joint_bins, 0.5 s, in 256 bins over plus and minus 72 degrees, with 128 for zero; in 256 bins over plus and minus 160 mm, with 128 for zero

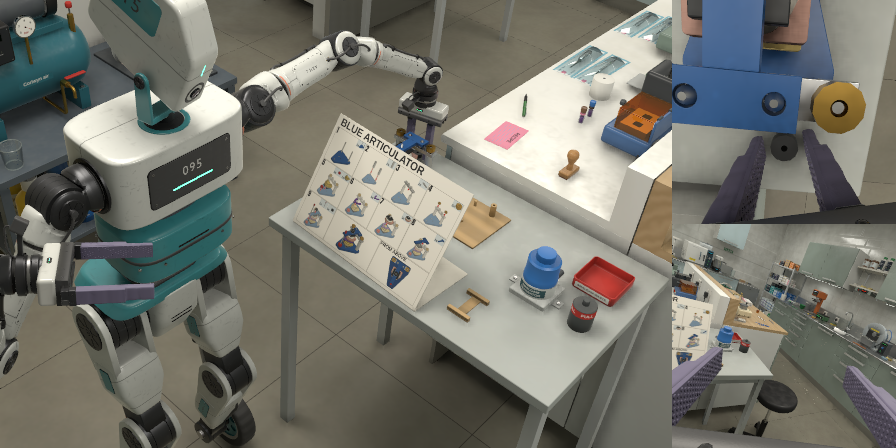R joints 5 39 54 136 -63 82 -28, 340 -254 1247, 59 80 -7, 79 -56 23, 128. L joints 39 99 -93 42 139 -63 34, 116 813 858, 0 0 -100, -97 -23 0, 40. Torso joints 389. Base. Camera 1234 -819 2218, -50 58 -64, 73 68 5

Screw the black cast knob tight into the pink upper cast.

128 128 128 128 128 128 128 255 128 128 128 128 128 128 128 1 128 128 128 128
